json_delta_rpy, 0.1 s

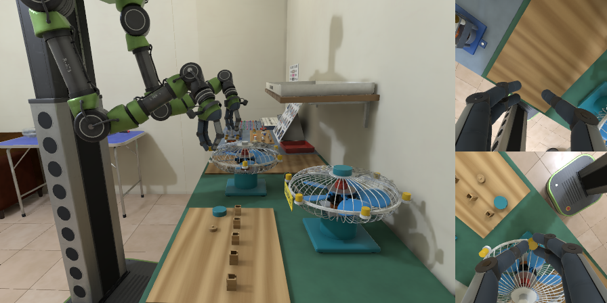R 488 -67 195, 0 0 -100, -89 46 -1, 5, tips 0 -11 145, 12 11 147, -12 10 146. L 466 361 183, 0 0 -100, 65 -76 0, 32, tips 0 25 145, 12 -24 146, -12 -24 146. Base. Camera 764 -911 407, -24 94 -25, 97 24 -3

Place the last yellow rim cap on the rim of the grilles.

{"right": {"position": {"x": -1.9, "y": 4.5, "z": -4.6}, "rotation": {"roll": 0.0, "pitch": 0.6, "yaw": 0.7}, "grip": 0.00, "thumb": {"thumb_x": 0.0, "thumb_y": -1.5, "thumb_z": 1.6}, "middle": {"middle_x": 0.0, "middle_y": 1.5, "middle_z": 0.7}}}
